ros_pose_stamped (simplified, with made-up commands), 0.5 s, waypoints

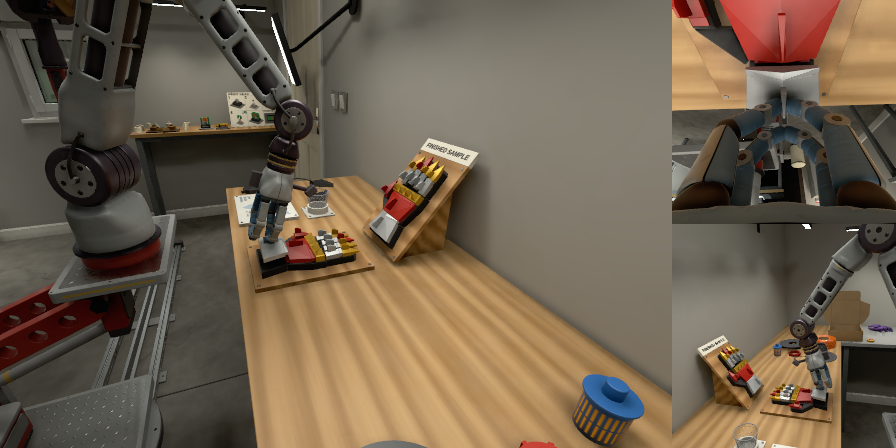R 594 -164 90, -34 -2 -94, -2 -100 3, 0, tips 19 -7 145, 18 7 146, -18 5 145, -18 -4 145. Base. Camera 519 -802 409, 33 84 -43, 93 -36 0
pose: {position: {x: 0.5944, y: -0.1644, z: 0.0903}, orientation: {x: 0.985, y: -0.010, z: -0.174, w: 0.013}}
gripper: {position: 0.0000}
thumb: {thumb_x: 0.0186, thumb_y: -0.0069, thumb_z: 0.1448}
index: {index_x: 0.0184, index_y: 0.0074, index_z: 0.1456}
middle: {middle_x: -0.0184, middle_y: 0.0046, middle_z: 0.1447}
ring: {ring_x: -0.0184, ring_y: -0.0039, ring_z: 0.1447}
base: {forward: 0.0000, left: 0.0000, turn_left: 0.000}

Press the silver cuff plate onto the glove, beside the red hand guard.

pose: {position: {x: 0.5963, y: -0.1639, z: 0.0767}, orientation: {x: 0.985, y: -0.009, z: -0.172, w: 0.014}}
thumb: {thumb_x: 0.0182, thumb_y: 0.0313, thumb_z: 0.1132}
index: {index_x: 0.0184, index_y: -0.0436, index_z: 0.0940}
middle: {middle_x: -0.0184, middle_y: -0.0436, middle_z: 0.0947}
ring: {ring_x: -0.0184, ring_y: 0.0443, ring_z: 0.0938}
base: {forward: 0.0000, left: 0.0006, turn_left: 0.000}
